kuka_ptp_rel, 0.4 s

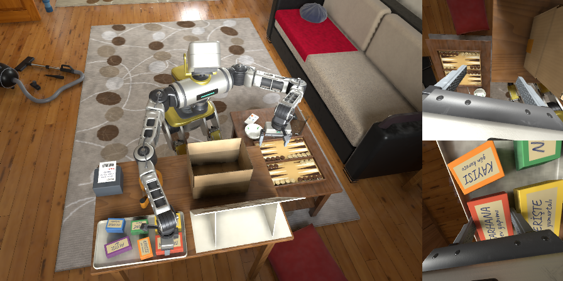R joints 81 38 -82 35 -100 87 -72, 572 -444 30, -3 -7 -100, -93 37 0, 70. L joints 90 43 -74 103 94 -105 30, 434 178 176, 0 0 -100, -51 -86 0, 109. Torso joints 307. Base. Camera 1025 -552 1215, -54 35 -76, 50 86 4

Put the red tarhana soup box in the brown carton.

R: PTP_REL {A1 6.34, A2 11.16, A3 2.57, A4 19.58, A5 3.19, A6 9.88, A7 5.27}
R: GRIP(64.7)
